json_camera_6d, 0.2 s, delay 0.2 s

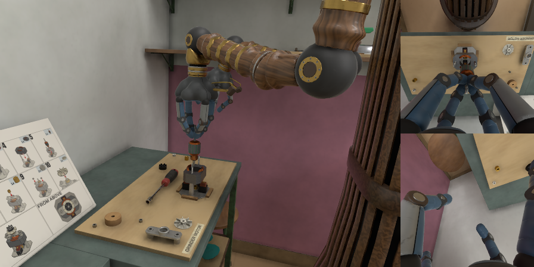R 35 -132 1298, -36 79 50, -93 -31 -19, 81, tips 0 -57 179, 145 0 158, 0 43 175, -146 0 158. L -18 -2 921, -5 96 26, 47 25 -85, 1, tips 0 10 178, 12 0 178, 0 -11 178, -9 0 178. Base. Camera 471, 4 -96 -27
{"right": {"position": [0.035, -0.132, 1.298], "rotation": [-0.009, 0.532, -0.847, -0.931, -0.313, -0.186], "gripper": 0.081, "thumb": [0.000, -0.057, 0.179], "index": [0.145, 0.000, 0.158], "middle": [0.000, 0.043, 0.175], "ring": [-0.146, 0.000, 0.158]}, "left": {"position": [-0.018, -0.002, 0.921], "rotation": [0.883, -0.079, 0.463, 0.467, 0.255, -0.847], "gripper": 0.001, "thumb": [0.000, 0.010, 0.178], "index": [0.012, 0.000, 0.178], "middle": [0.000, -0.011, 0.178], "ring": [-0.009, 0.000, 0.178]}, "base": [0.000, 0.000, 0.000]}

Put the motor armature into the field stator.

{"right": {"position": [0.035, -0.132, 1.297], "rotation": [-0.009, 0.533, -0.846, -0.931, -0.313, -0.187], "gripper": 0.045, "thumb": [0.000, -0.037, 0.168], "index": [0.145, 0.000, 0.158], "middle": [0.000, 0.025, 0.163], "ring": [-0.146, 0.000, 0.157]}, "left": {"position": [-0.012, -0.003, 0.926], "rotation": [0.882, -0.083, 0.464, 0.469, 0.255, -0.846], "gripper": 0.000, "thumb": [0.000, -0.007, 0.168], "index": [-0.013, -0.001, 0.161], "middle": [0.001, 0.015, 0.161], "ring": [0.016, -0.001, 0.161]}, "base": [0.000, 0.000, 0.000]}
